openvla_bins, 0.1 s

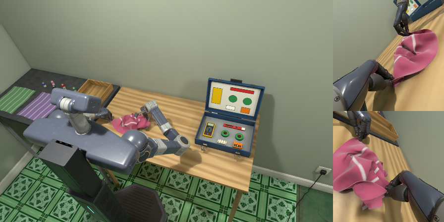R -142 48 1607, 10 67 74, -50 -61 62, 0, tips 12 44 125, 21 50 125, 5 52 126, -10 41 57, -21 41 52. L -413 58 1668, 38 47 80, -74 67 -4, 0, tips 16 -43 125, 25 -50 126, 6 -45 124, -10 -40 62, -21 -39 56. Base. Camera 1250, -10 -67 -74

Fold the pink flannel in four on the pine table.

128 128 128 128 128 128 0 128 128 128 128 128 128 128 128 128 128 128 128 128 129 127 128 128 128 128 128 128 0 128 128 128 128 128 128 128 128 128 128 128 127 127 128 127 128 128 128
